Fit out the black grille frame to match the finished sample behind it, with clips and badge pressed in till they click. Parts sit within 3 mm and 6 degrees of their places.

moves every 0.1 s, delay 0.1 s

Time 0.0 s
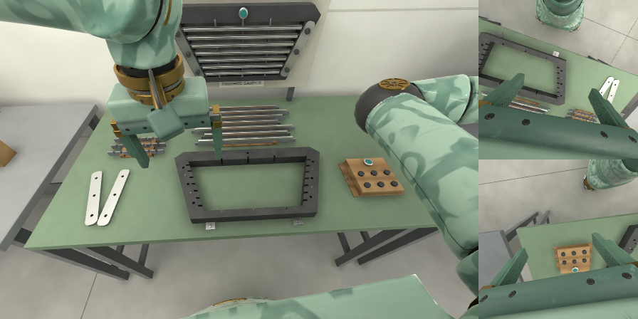C551 R628588299500600500401500485110e561550319 L476564305500600501401500485110e407501285 E491551

hold
B501500498
B505499491
R500500500 L500500500 B509498482
B514497474
B518496466
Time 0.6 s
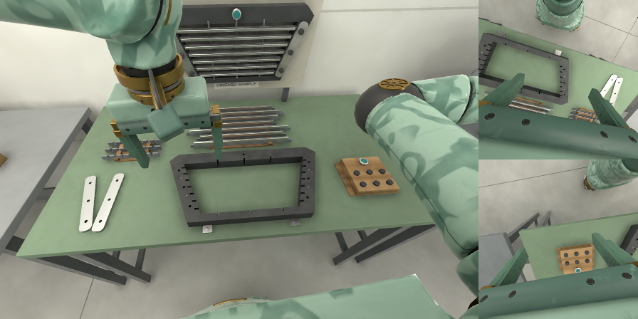C551 R628588299500600500401500485110e561551319 L476564305500600501401500485110e407501285 E491551

B521495459
B524495454
B526494450
B527494448
B528493446
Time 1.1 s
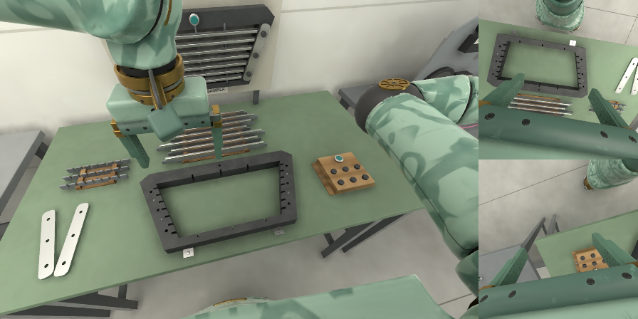C551 R628588299500600500401500485110e559550319 L476564305500600501401500485110e405501282 E491551

B528493447
B526494450
B524495455
B521496460
B517496467
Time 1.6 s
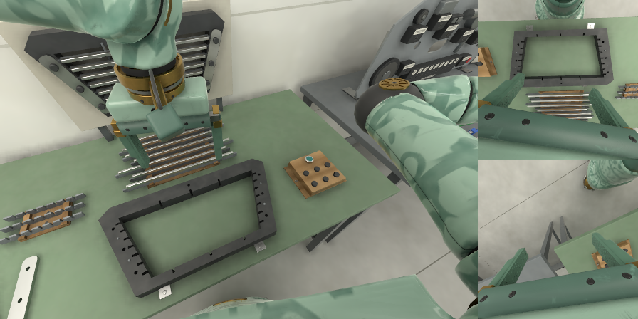C551 R628588299500600500401500485110e561550319 L476564305500600501401500485110e407501285 E491551

B513497476
B508498484
hold
hold
hold
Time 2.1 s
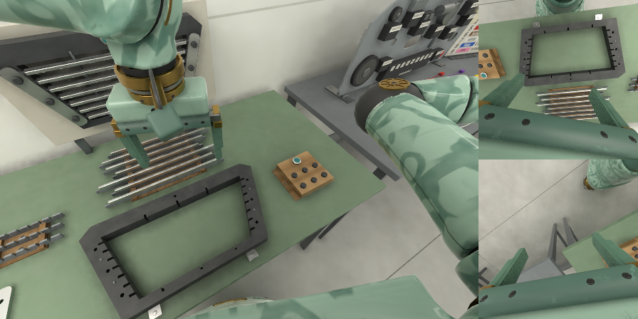C551 R628588299500600500401500485110e561550319 L476564305500600501401500485110e406501285 E491551

hold
hold
hold
hold
E502500
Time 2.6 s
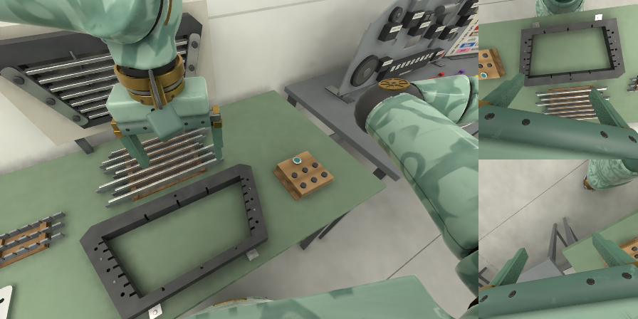C551 R628588299500600500401500485110e561551319 L476564305500600501401500485110e406501285 E491551

E519501
E548503
E581505
E603506
E606506
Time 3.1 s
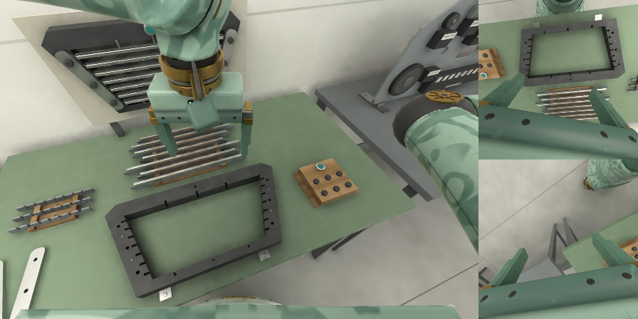C551 R639587272500600500400500505110e577550305 L491564308500600501400500505110e419501303 E503551

E586505
hold
hold
hold
hold
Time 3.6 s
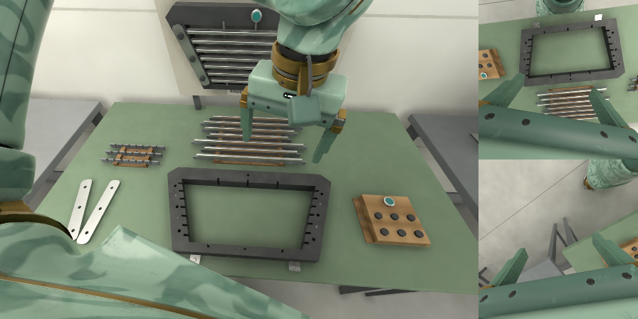C553 R644587221500600500408500539110e598550274 L518563306501600501408500540110e448501326 E523553

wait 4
R499500499500501500500
R497500497499503501500
R493500495498505502500
R490500493497507502500
R487500491495510503500e498511499
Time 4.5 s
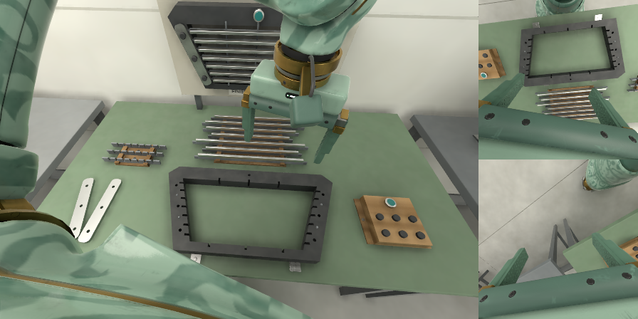C553 R642587219499600499410499543110e598550273 L518563306500600501408500540110e449501327 E523553

R485499489494513504500e498514498
R482499487493515504500e498514497
R479499485492518504500e497515497
R476498484491521504500e496517498
R473497483489523504500e496519496
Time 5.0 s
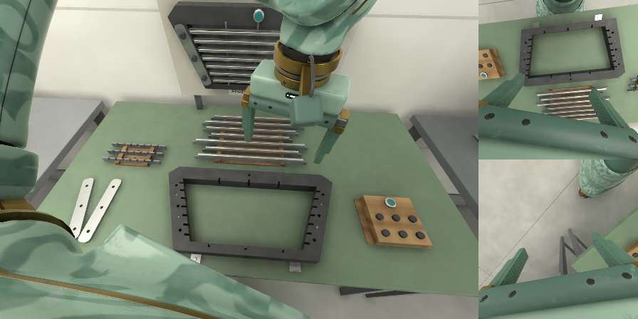C553 R634587214491599489423500564110e596557272 L518563306500600501408500540110e449501327 E523553

R471496483487525504500e495521495
R470494482486528503500e495523493
R468491482484530501500e495524492
R467488481481532500500e496525490
R467485481479533499500e496526488
